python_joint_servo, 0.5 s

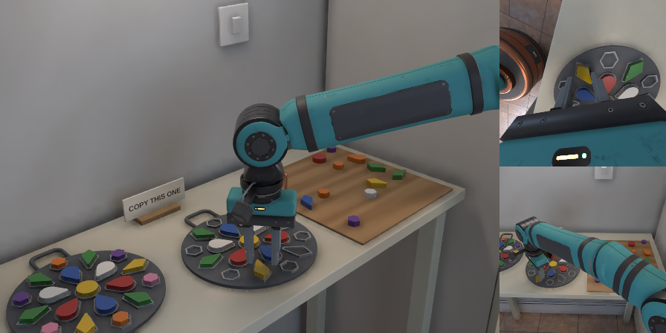R joints -45 11 94 0 75 96, 556 496 44, 0 0 -100, 78 63 0, 32. Camera -45 1062 597, 67 -61 -42, -68 -74 -2
arm.servo_j([-0.788, 0.187, 1.638, -0.006, 1.314, 1.681])
arm.gripper.move(0.032)

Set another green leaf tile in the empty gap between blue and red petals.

arm.servo_j([-0.640, 0.098, 1.711, -0.004, 1.331, 1.367])
arm.gripper.move(0.035)
